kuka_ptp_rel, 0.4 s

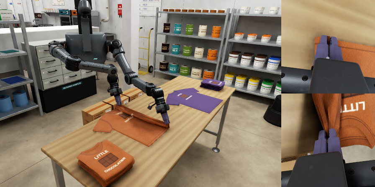R joints 81 -18 -105 83 -72 -39 150, 413 200 50, 51 16 -85, 58 -79 20, 7. L joints 43 13 10 51 -5 -57 31, 761 455 50, 59 16 -79, 56 -78 27, 6. Torso joints 407. Base. Camera 1746 -48 730, -87 28 -40, 29 96 2

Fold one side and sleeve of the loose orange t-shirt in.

R: PTP_REL {A1 -2.44, A2 -4.71, A3 -1.29, A4 -5.21, A5 -1.51, A6 -1.55, A7 -0.07}
R: GRIP(7.6)
L: PTP_REL {A1 -2.30, A2 0.06, A3 4.86, A4 1.24, A5 -3.32, A6 1.73, A7 -0.23}
L: GRIP(7.5)
